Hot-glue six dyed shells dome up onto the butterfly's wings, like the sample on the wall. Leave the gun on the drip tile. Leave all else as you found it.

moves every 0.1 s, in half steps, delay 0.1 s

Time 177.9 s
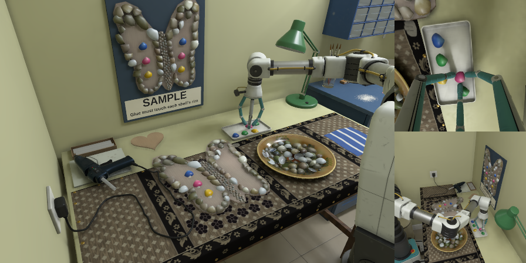C531 R560656526499600500520500598027t500480699i517510699m483509699e641573480

Rt500501500m501500500
Ri499499500m501500500
Rt500501500
hold
R500496497501502498500t500500501
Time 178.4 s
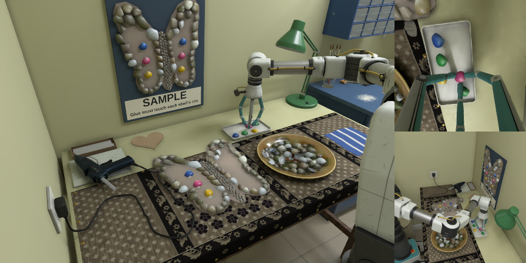C531 R560656526499600500520500598023t500482699i516509699m485509699e641573480

R500496497501512498500t500499500
R501498496500522500500
R504498495500534500500
R504498495500540500500m499500500
R504496495500542500500
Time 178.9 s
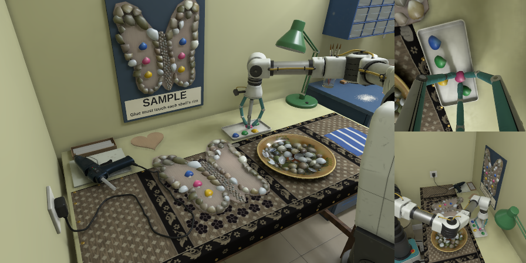C531 R561656526500600500532500595024t500481699i516509699m485509699e641573480

R504496495500544500500e500498500
R504496495500544500500
R504496495500544500500
R505496494500544500500t500501500i499500500m501500500
R505498494500544500500
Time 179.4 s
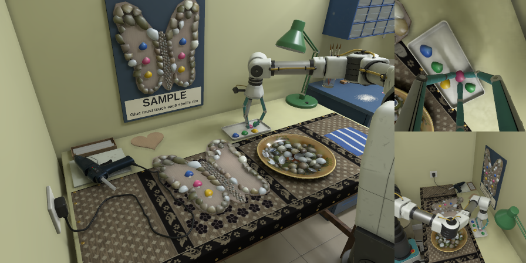C531 R561656525500600500559500581024t500481699i516509699m484509699e642573480

R505498494500544500500
R504498495500542500500t500501500i499499500m501499500
R504498495500530500500
R502496494501514498500
R505496488501490498500
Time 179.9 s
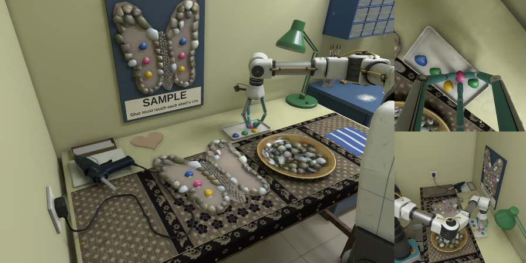C531 R562656525500600500579500561022t500482699i515509699m485508699e643573480

R507498482500474500500
R508498478500472500500
R508496475500480500500t500499500i501500500
R505496475498488499500t500498500i501501500m499501500
R505496478496492499500t500499500i501500500
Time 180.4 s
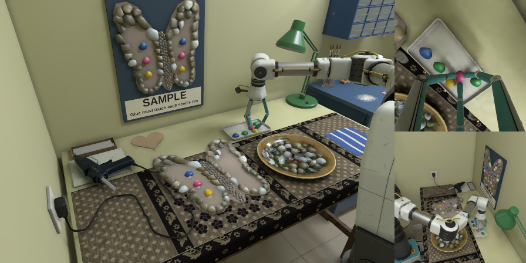C531 R564656521500600500570499572023t500481699i516509699m485508699e645573479

R507496480494490498500i501500500
R507494482490490497500t500496500i503502500m496502500
R507494482487488494500t500492500i507504500m492504500e482492506
R505492485481488492500t500492500i506504500m493504500
R505492488479490490500t500494500
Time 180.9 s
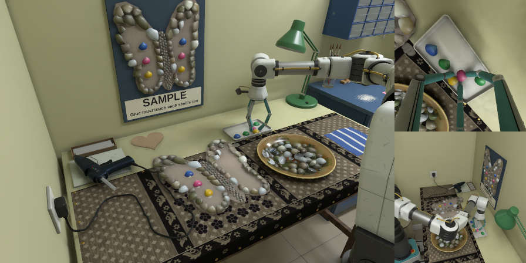C531 R565655518503600495565502576037t500474699i521512699m479512699e645573479

R503490490477492490500t500498500
R503492490478492492500t500501500
R503494490482492493500
R502494491488494495500
R502494491494494498500
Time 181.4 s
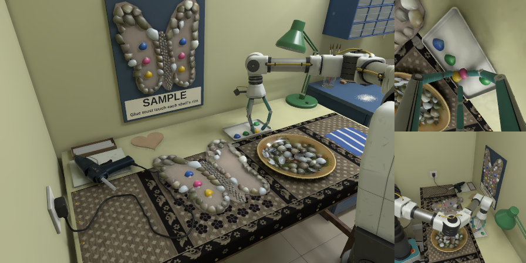C531 R566655515509598480561510579042t500472699i524514699m476513699e638572480

R502496494
hold
hold
hold
R497496495512492505500
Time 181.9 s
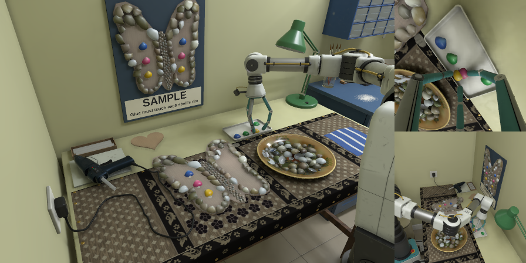C531 R567654515510597479559511580042t500473699i523514699m476513699e637572481

R492496493521482510500t500501500i498499500m501499500
R489496491531474513500i499499500m501500500
R488496490534472516500t500501500i499499500m502499500
R488498490537470516500m501500500
R492500488535470517500
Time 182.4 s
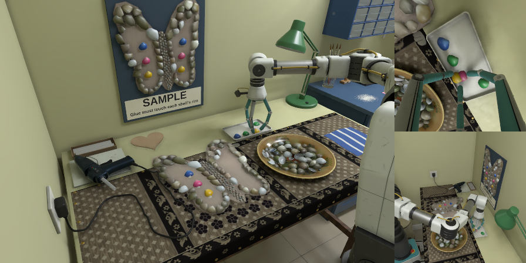C531 R564655515504600499545499589039t500474699i522513699m478513699e646572479

R496502486535470517500
R499502486534472516500
R500500487525480511500m499500500
R499498492
hold
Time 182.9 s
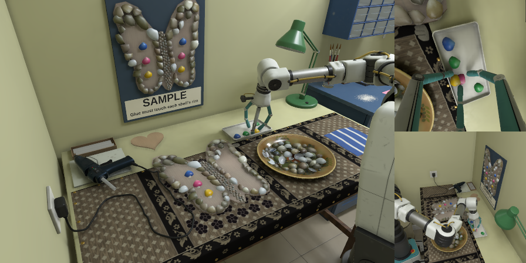C531 R563655514494598518531485594039t500474699i522513699m478513699e655573477

hold
hold
Rt500502500i498499500m502499500
Rt500504500i496498500m504498500
Rt500504500i496498500
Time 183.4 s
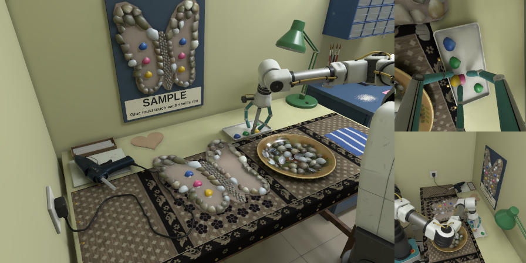C531 R563655514493598519530484594036t500475699i521512699m478512699e656573477

Rt500504500i496498500m504498500
Rt500501500i499500500m501499500
hold
hold
hold
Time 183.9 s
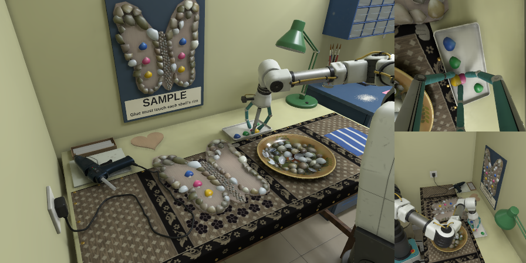C531 R563655514493598519530484594031t500478699i518511699m481512700e656573477

hold
hold
R498496499
R498492499
R498490499
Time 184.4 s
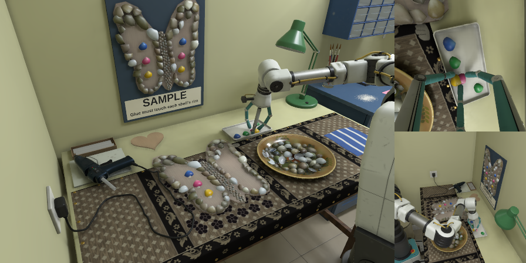C531 R563655514493598519530484594031t500478699i518511699m480512700e656573477

R500486500t500502500i499499500m502498500
R499482502
R499476502
R497470500
R498466499
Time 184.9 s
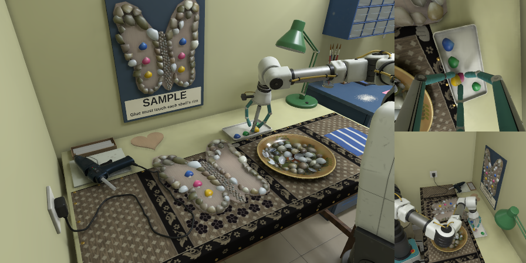C531 R563652515493598519530484594030t500478700i517510699m481512700e656572477

R500472497
Re502488501
hold
hold
hold
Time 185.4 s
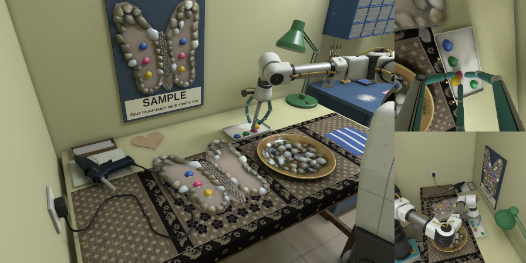C531 R563649515493598519530484594030t500478700i517510699m481512700e656570477

hold
R496486486500496500500
R492474472499494502500
R485468450499488502500
R479472432499484502500
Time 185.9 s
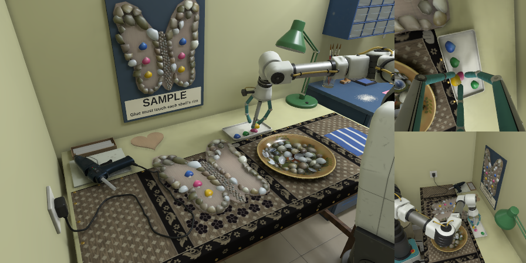C531 R562647513492598519528484595029t500478700i517510699m481512700e657570477

R470482409499480502500
R465490391497478503500
R461494377497476503500
R459496373497474503500e486506504
R457496368497472503500
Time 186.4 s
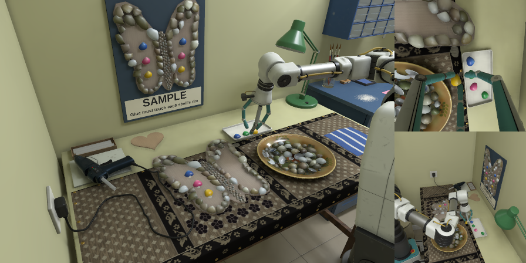C531 R556644494488598516515485598029t500478700i517510699m481512700e656570477

R459498367496472505500
R459498367496474505500
R459498367496474505500
R459498367497474503500e451516508
R457498368497472503500e443516509
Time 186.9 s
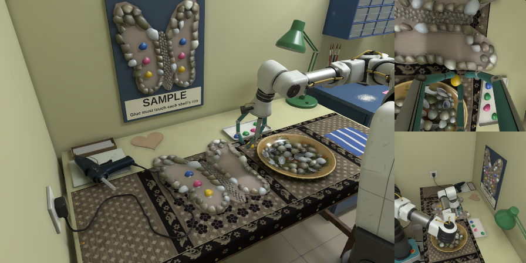C531 R546644464483598511495488599029t500478700i517510699m481512700e647574479

R458498374497474503500e438516508
R461500382497476503500
R468500396497480503500
R472500410497482503500
R479500429497486503500
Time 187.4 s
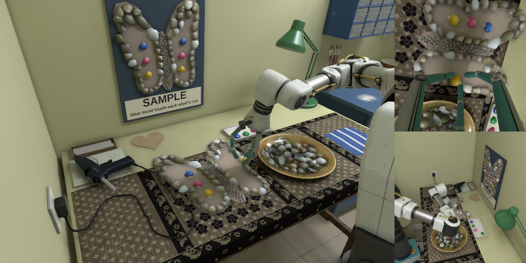C531 R538644442479598507479488597029t500478700i517510699m481512700e633577480

R485500447499490502500
R490500468
R494498482
hold
hold
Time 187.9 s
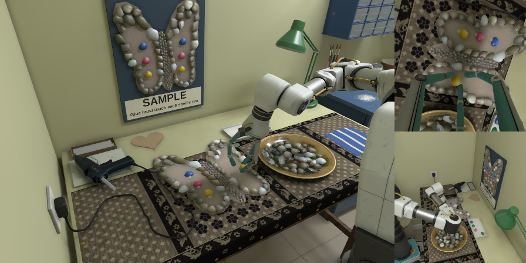C531 R536644435478597506475489596029t500478700i517510699m481512700e629579480

hold
R500512497
R501526498
R501540498500498500500
R500544500
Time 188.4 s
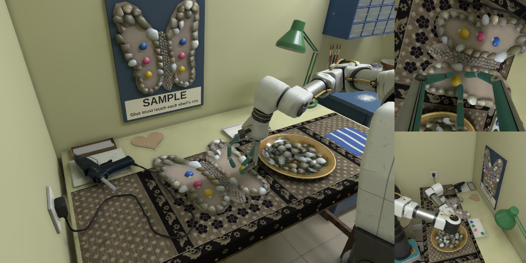C531 R536647435478597505475489596029t500478700i517510699m481512700e629580479

R498538499
R498528499e505508497
R500520497
R500516497
hold
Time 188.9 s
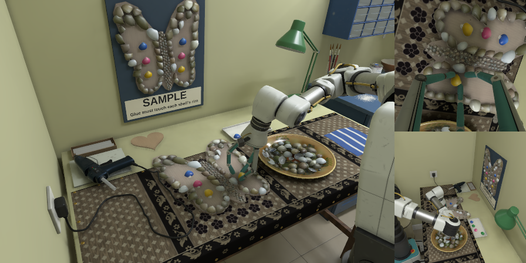C531 R536654435478597505474489596029t500478700i517510699m481512700e630584478

hold
hold
hold
Rt500501500m501498499
Rm500499500
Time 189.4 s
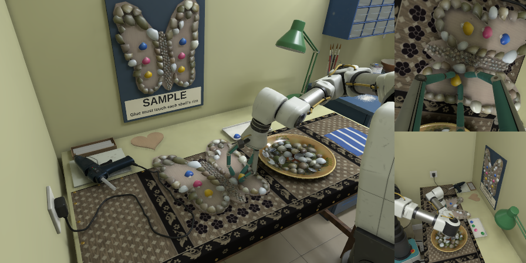C531 R536655435478597505474489596030t500478700i517510699m481512700e630584478

Rt500499500m499500500
Ri501501500m499501500
Rt500498500i502501500m498501500
Rt500497500i503502500m498502500
Rt500497500i504502500m498501500
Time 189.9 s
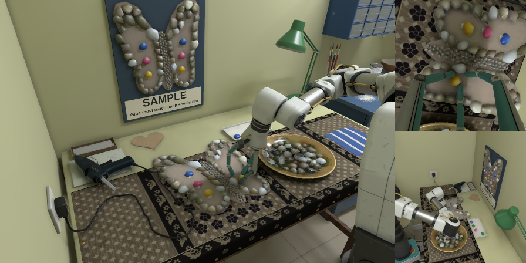C531 R536655435478597505474489596033t500476700i518511699m479513700e630584478

hold
Ri502501500
hold
hold
R500490497
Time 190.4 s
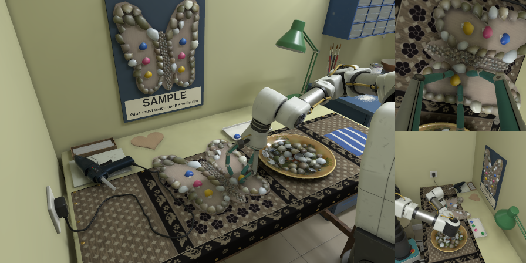C531 R536655435478597505474489596039t500474700i522513699m477513700e630584478

R500480497
R500462497
R500452497
R500458497
R500474497
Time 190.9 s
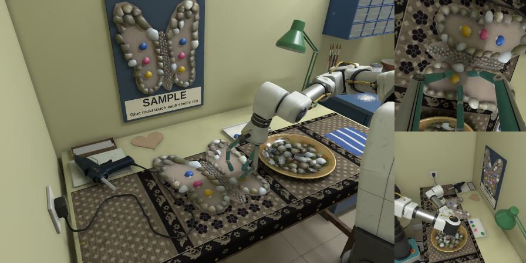C531 R536649435478597505474489596039t500474700i522513699m477513700e630582479

hold
hold
hold
hold
hold
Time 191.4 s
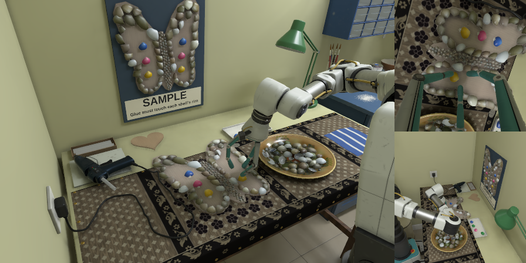C531 R536648435478597505474489596039t500474700i522513699m477513700e629581479

R501486514501496498500t500503499i498499500m502498499
R504476532501492496500t500506499i495497499m506496498
R505474565501488493500t500502500i499499500m502499500
R508480589501482490500
R510488614499478489500
